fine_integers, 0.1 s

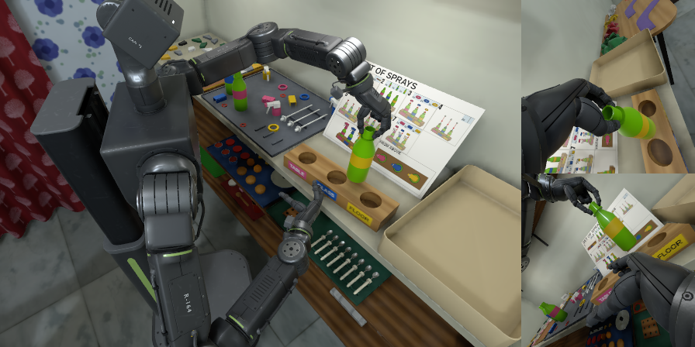R 375 -72 937, -15 99 0, 99 15 0, 81, tips 13 -10 103, 18 89 104, 3 90 105, -11 90 102, -24 88 86. L 567 -41 1074, -1 2 -100, -79 61 2, 20, tips 12 -21 104, 20 -54 105, 5 -54 105, -8 -36 47, -18 -35 43. Base. Camera 181 -604 1569, 12 69 -71, 98 -21 -4
37502,-7224,93665,-10958,-12744,-10999,8060,1259,-1036,10329,1770,8901,10426,333,8964,10527,-1052,8992,10217,-2364,8786,8575,56746,-4107,107410,-13898,28163,365,2031,1239,-2092,10440,1958,-5357,10501,457,-5409,10497,-821,-3614,4683,-1825,-3470,4275,0,0,0

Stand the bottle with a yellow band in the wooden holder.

37504,-7281,93671,-10961,-12754,-10994,8060,1252,-1034,10329,1776,8898,10428,330,8961,10529,-1056,8989,10218,-2367,8783,8577,58454,-9529,106128,-13258,28409,96,585,1383,-3298,10137,1880,-4784,10347,455,-4821,10283,-831,-3563,4710,-1803,-3501,4335,0,1,-3
